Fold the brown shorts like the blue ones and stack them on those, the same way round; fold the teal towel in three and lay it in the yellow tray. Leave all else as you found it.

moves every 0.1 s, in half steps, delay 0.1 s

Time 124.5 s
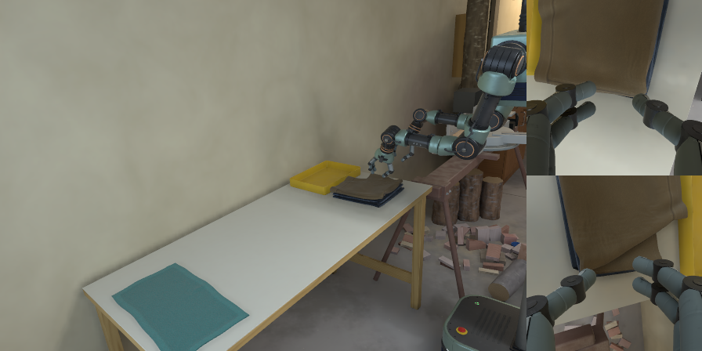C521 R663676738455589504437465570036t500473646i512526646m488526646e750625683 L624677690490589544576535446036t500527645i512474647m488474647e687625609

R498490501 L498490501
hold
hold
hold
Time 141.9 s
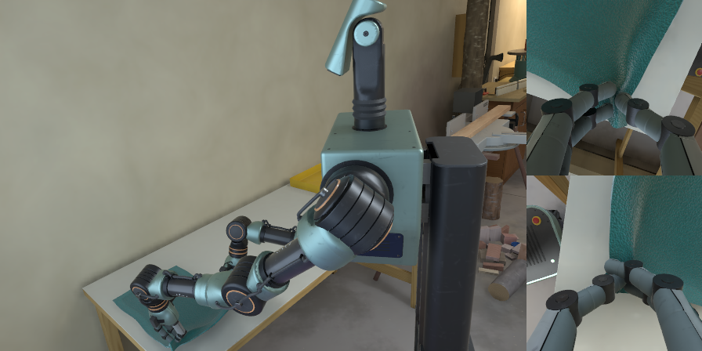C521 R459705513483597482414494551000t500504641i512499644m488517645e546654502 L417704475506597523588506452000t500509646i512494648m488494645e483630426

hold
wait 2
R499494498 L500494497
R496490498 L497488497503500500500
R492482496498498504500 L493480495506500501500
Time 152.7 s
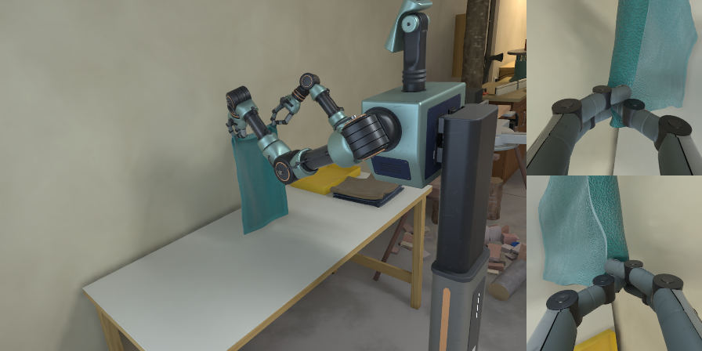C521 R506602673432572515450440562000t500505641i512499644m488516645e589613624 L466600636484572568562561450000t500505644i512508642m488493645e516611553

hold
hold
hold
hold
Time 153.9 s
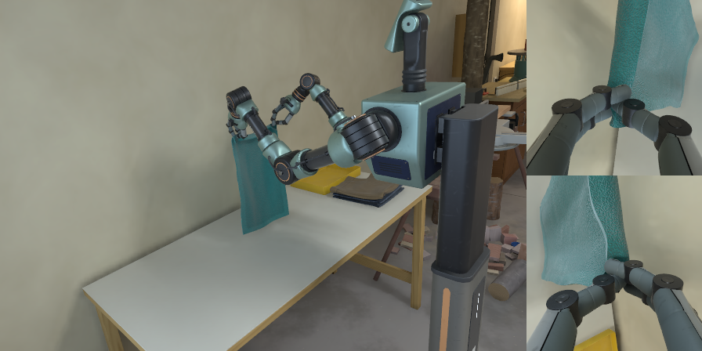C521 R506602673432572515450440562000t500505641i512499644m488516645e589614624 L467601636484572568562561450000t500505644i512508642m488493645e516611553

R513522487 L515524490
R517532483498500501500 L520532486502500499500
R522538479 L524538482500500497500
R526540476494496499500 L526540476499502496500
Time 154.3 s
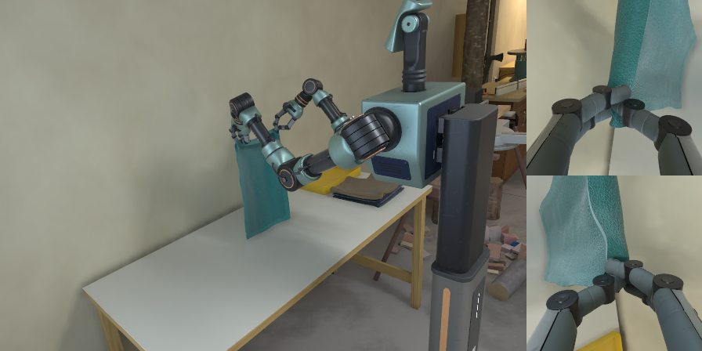C521 R509609670432572515450440562000t500505641i512499644m488516645e591619622 L470607634485571568562560450000t500505644i512508642m488493645e519617551

R528538474493494498500 L530538473498504494500
R531536472492494496500 L530538470496506493500
R533536470492494496500 L529536469498506491500
R533534470492494496500 L530536467498506491500
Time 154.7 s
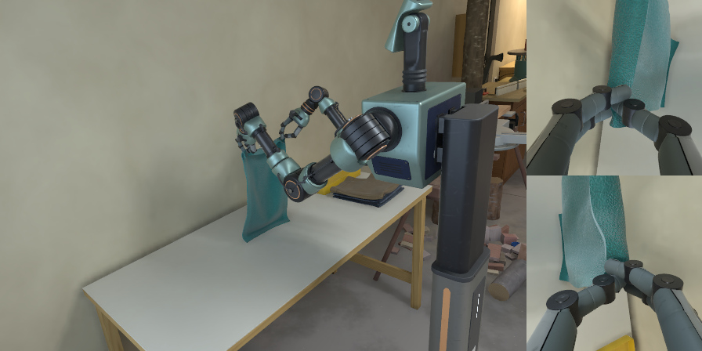C521 R515617665432573508447444563000t500505641i512499644m488516645e596627619 L476616628490573568564557448000t500505644i512508642m488493645e523625547

R531534469492494496500 L532536466495506491500
R531534469493494495500 L530534467494506492500
R533534470493496495500 L530534470494506492500
R533536470492496494500 L530538470494506492500
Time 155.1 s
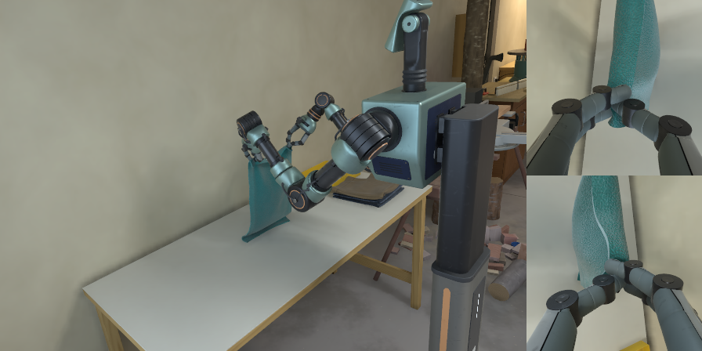C521 R521625658434576502443449564000t500505641i512499644m488516645e601633616 L482624621498576565565551443000t500505644i512508642m488493645e525632542

R531536472491494492500 L530536470495504491500t500473481
R530536470491494492500 L530536470495504491500
R530536470492496494500 L530536470492506491500
R530536470492496494500 L530538470492506491500
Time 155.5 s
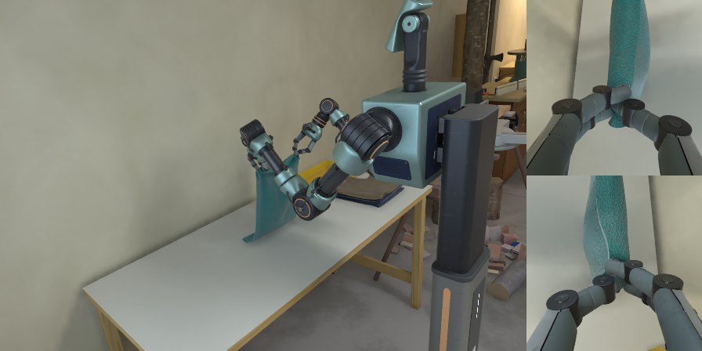C521 R528633652438579495438456565000t500505641i512499644m488516645e606638613 L488632615505578562566545439000t500505644i512508642m488493645e529637537

R531534472492494494500 L530536470494504492500
R531534472492494494500 L530536470494504492500
R530534473492496494500 L528534471494504492500
R525528477493498495500 L522528477495504494500
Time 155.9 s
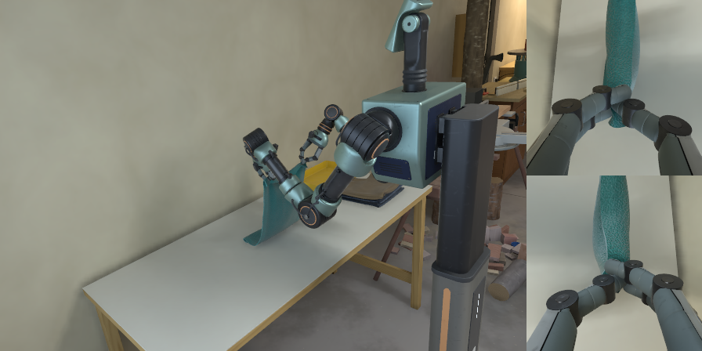C521 R534641646443581488434463565000t500505641i512499644m488516645e611643609 L494641609512581558566537435000t500505644i512508642m488493645e532642532

R519522482495498497500 L519520482496504495500
R513514487496498498500i500480488 L514514486
R509508492497498497500 L508508491497502497500
L505502496
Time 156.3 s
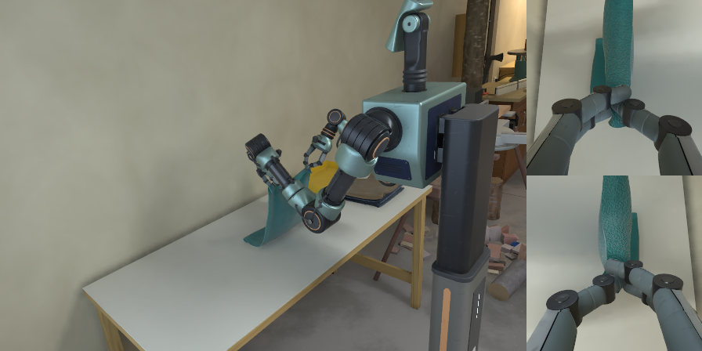C521 R538646643444582484432467565000t500505641i512499644m488516645e615646607 L498645606515582556565534432000t500505644i512508642m488493645e535645529

hold
hold
hold
hold
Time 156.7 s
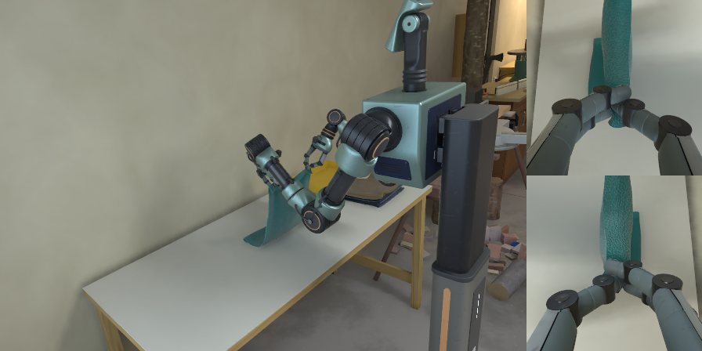C521 R538646643445582484431467565000t500505641i512498644m488516645e615646607 L498645605516582555565533432000t500505644i512508642m488493645e534645529

hold
hold
hold
hold
hold
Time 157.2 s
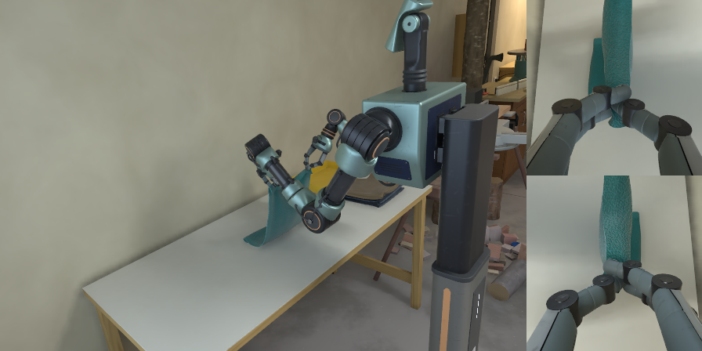C521 R538646643445582484431467565000t500505641i512498644m488516645e615646607 L498645605516582555565533432000t500505644i512508642m488493645e534645529

hold
Ri500482489
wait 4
R503500495 L502502496
R505504493 L505504493
R510508490497500500500 L510508490500500497500
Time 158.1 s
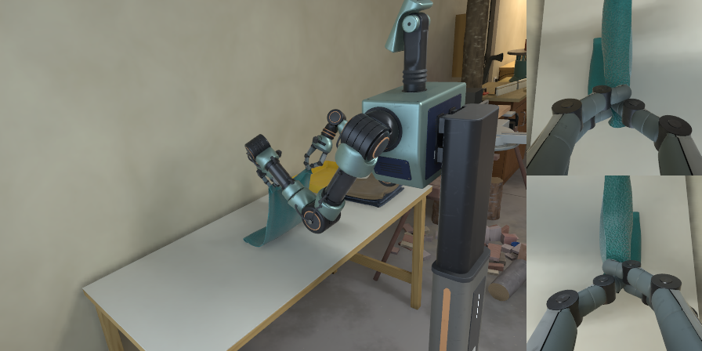C521 R538647642445582484431467565000t500505641i512497643m488516645e615646606 L498646605516582555565533432000t500504644i512508642m488493645e535645528

R514512489497498500500 L513512487
R518518485496498498500 L517518483497502497500
R520524481495498497500 L520524481496502495500
R525530477493498495500 L525530477496502493500
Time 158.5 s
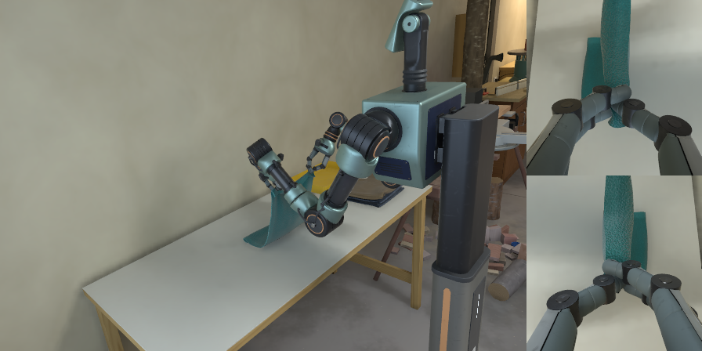C521 R541650640446582481431470565000t500505641i512497643m488516645e617647605 L501649602518582554566530431000t500504644i512508642m488493645e536646526

R526530476492498496500 L525532474496502493500
R525532474492498496500 L525532474496502493500
R525534474492496496500 L525534474496502493500
R526534476495496497500 L524534475496504493500
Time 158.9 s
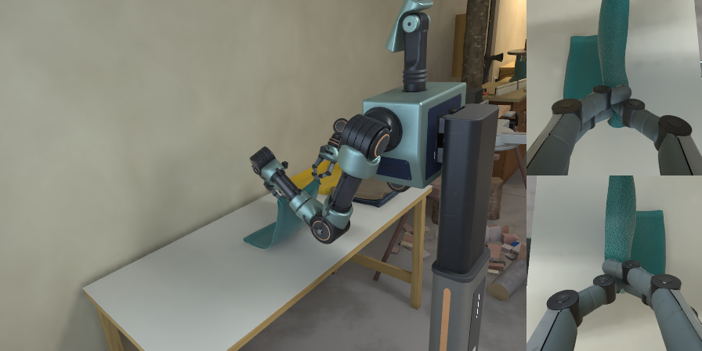C521 R546657635449582475429475566000t500505641i512497643m488516645e623650601 L506657597524582551566525429000t500504644i512508642m488493645e540650520

R526534476493498495500 L525536474496504493500
R526536476493498495500 L526536476495502494500
R526534476493498495500 L526536476493502495500
R528534471495500494500 L530536473492502494500
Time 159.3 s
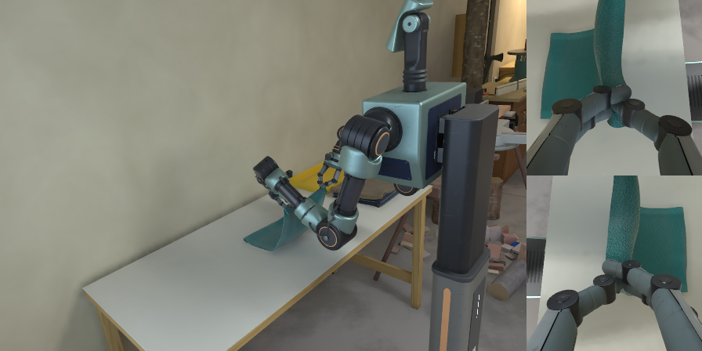C521 R551665629452583471427481565000t500505641i512497643m488516645e629653597 L511665592529583548566519427000t500504644i512508642m488493645e544652515

R530534470495500491500 L530534470492500494500
R530536470495498491500 L530534470493500495500
R528534471496498493500 L528536471492502496500
R524536475496500493500 L525538477492502496500
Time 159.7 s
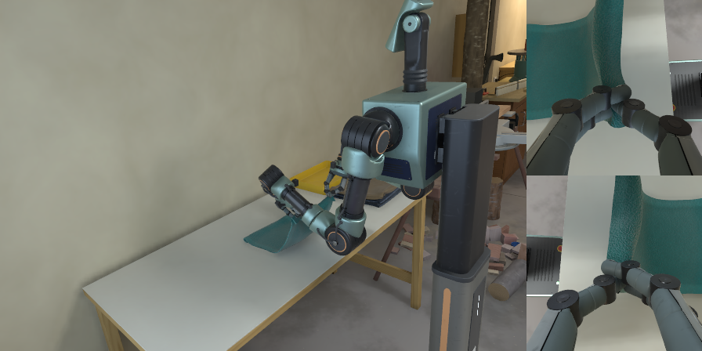C521 R557673623457584467425488565000t500506641i512496643m488516645e634655592 L517673586532584543566513426000t500504644i512508642m488493645e550654510

R519538482495500491500 L519538482492500496500
R510542490495500491500 L510542490491500495500
R502542499497500490500 L502544499489500496500
R492542506498502488500t500521484 L494542508487498497500
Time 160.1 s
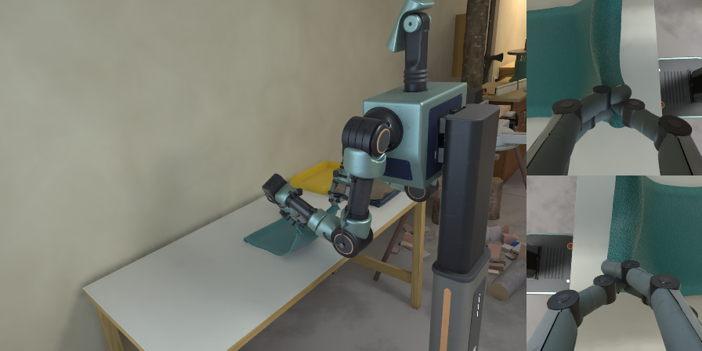C521 R561682620463586464425494566000t500506641i512496643m488516645e636656587 L520682583535586537566505425000t500504644i512508642m488493645e554655508

R486542511498502488500 L490540513489496499500
R482538515498502488500 L484538518490496500500
R480530519501504489500 L478532521490498500500
R477524522502504490500 L476524525490498500500
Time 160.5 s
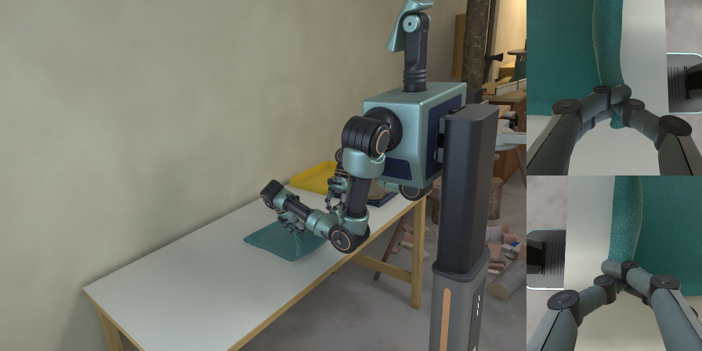C521 R557691623470588463426502567000t500506641i512496643m488516645e631655589 L518691586536588531568498426000t500504644i512508642m488493645e553654512

R475518523502502493500 L476520525493498501500
R477512522501500494500 L478514521494498502500
R483508517502500496500 L483508517496498501500
R489504512502502496500 L489504512
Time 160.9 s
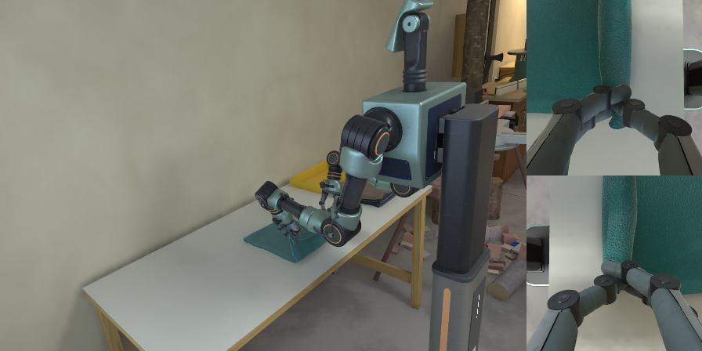C521 R552695628474590464426506567000t500506641i512496643m488516645e625653593 L512695591535590526568494427000t500504644i512508642m488493645e548652519

R494502505 L494500505498500501500
R498500501 L498498501
R500498500 L500498500
hold
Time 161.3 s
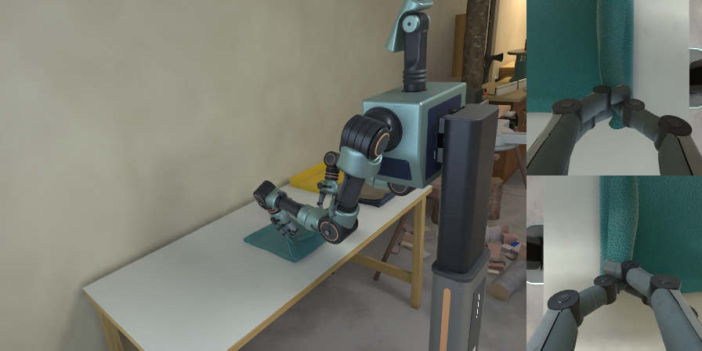C521 R551696629475590465427507568000t500506641i512496643m488516645e622652595 L511696593535590525569494427000t500504644i512508642m488493645e546651521

hold
L502498499
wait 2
R502494499 L502496499
R500492500501500502500 L500492500501500502500
R497488503503500503500 L497486503
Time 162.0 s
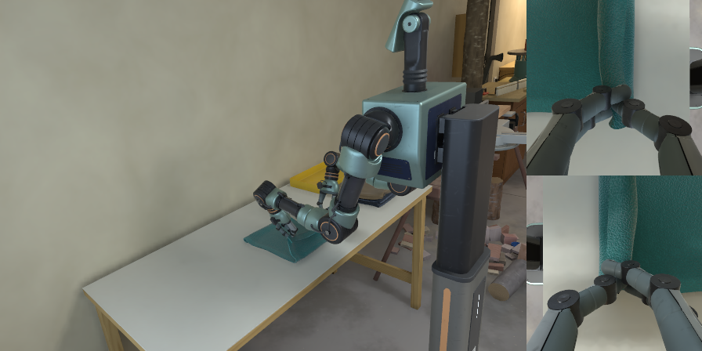C521 R551695630475590465427506568000t500506641i512496643m488516645e622652595 L511696593535590525569494428000t500504644i512508642m488493645e546651521

R494484505503500503500 L494482505503500503500
R492476509504500505500 L492476509505500503500
R490470510504500505500 L490472510505500503500
R489466512505498506500 L488464510507500505500
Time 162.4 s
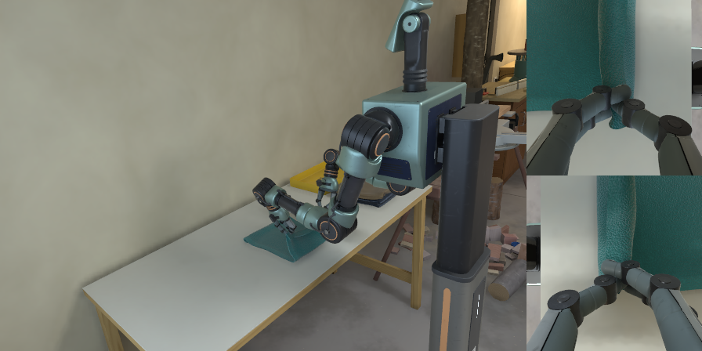C521 R549692631473590467427503568000t500506641i512496643m488516645e622651595 L509692594533590527569497427000t500504644i512508642m488493645e546651522

R486460514505498509500 L485458513508500506500
R484454516506500511500 L484454516508502506500
R483448520508500509500 L481450518509502508500
R479448522508498509500 L479446522512500508500
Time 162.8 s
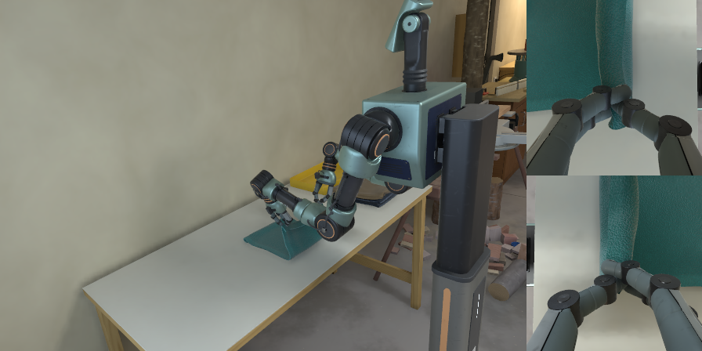C521 R546684635468590470427496568000t500506641i512496643m488516645e620650598 L506684597529590532568503427000t500504644i512508642m488493645e544649524

R477448522507498512500 L477446522511500507500
R477446522507500512500 L475444523512502508500
R478446523509500511500 L477446522510502510500
R478446523509500511500 L479446522510500510500
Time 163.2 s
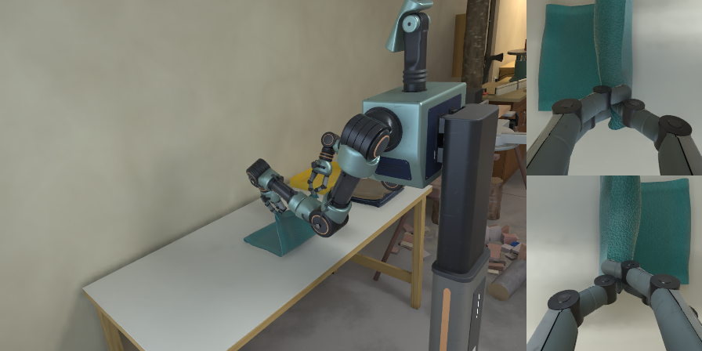C521 R541673640461589475427486567000t500506641i512496643m488516645e617648601 L501673603524589539567513427000t500504644i512508642m488493645e540647527

R475444523509502511500 L478444523510498510500
R475448523509504508500 L476448525509496508500
R475448523509504508500 L475448523508496509500
R474448524509504508500 L475448523508496509500
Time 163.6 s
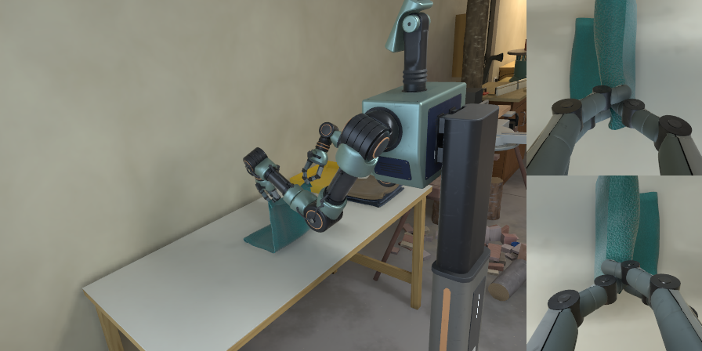C521 R535662645455587482429477566000t500507641i512496643m488516645e613645605 L495661608518587545567523429000t500504644i512508642m488493645e536644531

R474448524510504510500 L475446526510496510500
R474450524510504510500 L475448526510496510500
R474448524510504510500 L475448526509496511500
R474450524509504508500 L476448525508496509500
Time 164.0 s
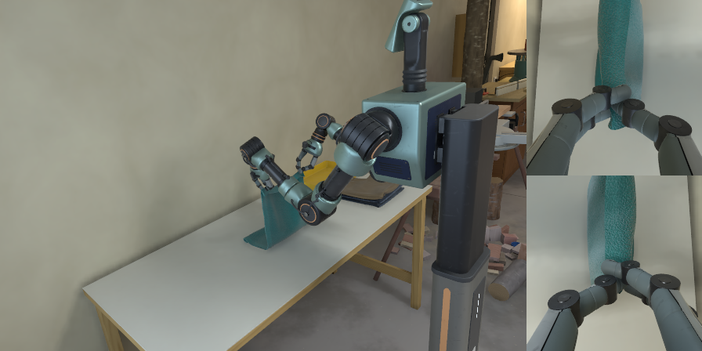C521 R529651651449585490433467566000t500507640i512496643m488516645e608641609 L489650614511585552567532433000t500504644i512508642m488493645e532640535

R475450526509504508500 L475448526508494509500
R475450526510504510500 L475450526509494511500
R472448526510504510500 L473448527509496511500
R472450526509504511500 L473448527509496511500
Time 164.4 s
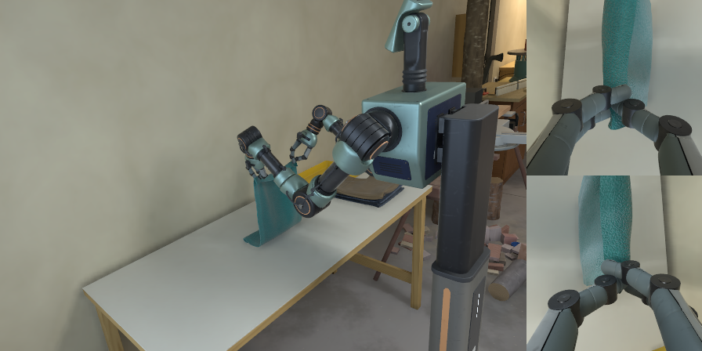C521 R523641658443582497437459566000t500507640i512496643m488516645e603637613 L483640620503582557567541438000t500504644i512508642m488493645e529635540

R470450527509506511500 L473448527509496511500
R473450527510506510500 L473448527509496511500
R472448526510506510500 L472448526509494511500
R472446526510506510500 L472446526510494510500
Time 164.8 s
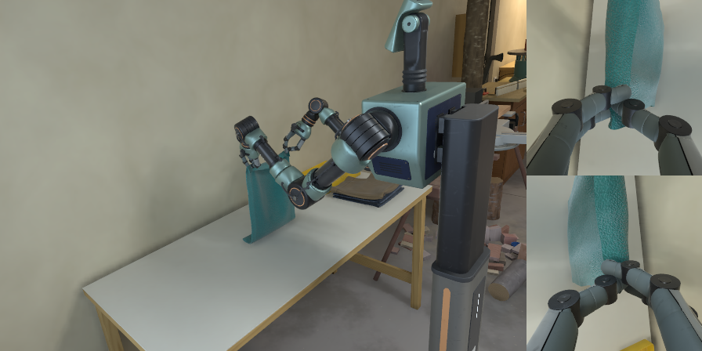C521 R516630664438578505442450565000t500507640i512496643m488516645e599631616 L477629627495579561565549442000t500504644i512508642m488493645e525629544

R472444526510506510500 L475444526510494510500
R472444526512506508500 L473444527509494511500
R470446527510506510500 L473444527509494511500
R470452530510506510500 L472450529509494511500
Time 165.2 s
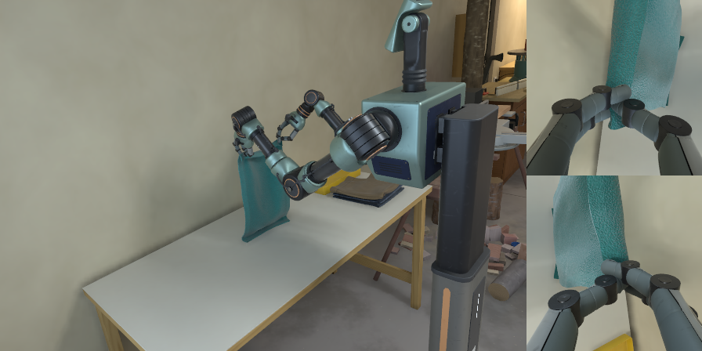C521 R509619670433573513448442563000t500507640i512496643m488516645e594625619 L470618633487574566564557449000t500504644i512508642m488493645e522623548

R470458530510506510500 L470456530509494511500
R467466530509506508500 L467466532509494511500
R464476532509506508500 L467474532509494511500
R464482535508504506500 L466480534508494509500
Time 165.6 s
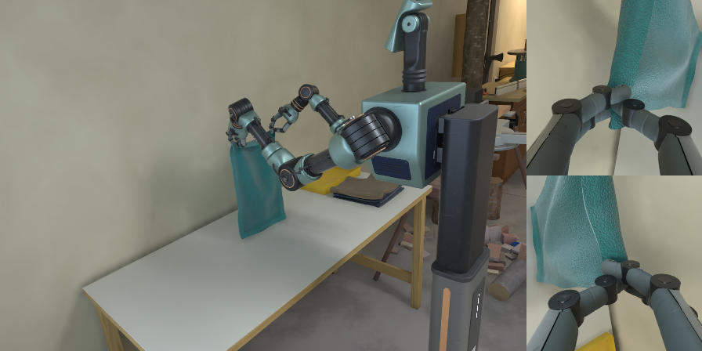C521 R502610677430568521455435561000t500507640i512496643m488516645e590618622 L463609640479568570561565455000t500504643i512508642m488493645e519616552

R464486535507504505500 L465484536505496506500
R466488534505504506500 L467488535505496506500
R469492531505504506500 L469490531505496506500
R475492526 L472494526
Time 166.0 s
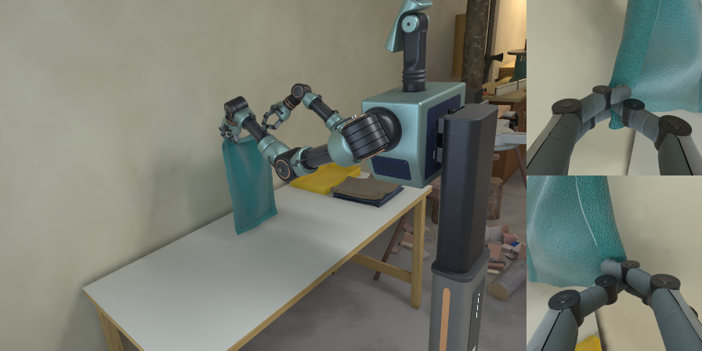C521 R494608685428564526459430559000t500507640i512496643m488516646e588611625 L455606648473564572559570460000t500504643i512508642m488493645e517609555

R479492522504502502500 L477494522504498502500
R483494517503502503500 L483494517504498502500
R487496513503502503500 L487496513503498503500
R492498509 L492496506
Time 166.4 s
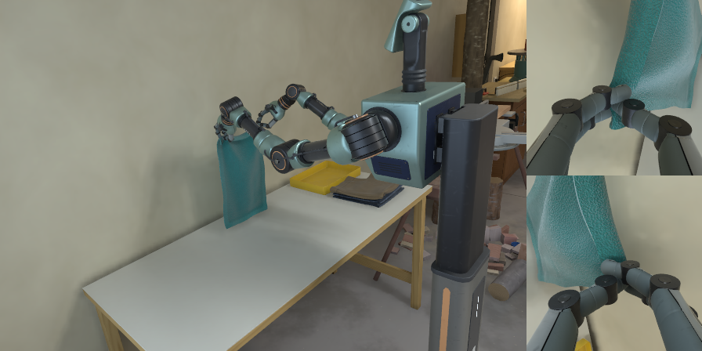C521 R488607691427562529462428558000t500507640i512496643m488516646e586605627 L449605654471562573558572462000t500504643i512508642m488493645e514602556

R495498504 L497496503
R500496500501500502500 L500496500
hold
hold
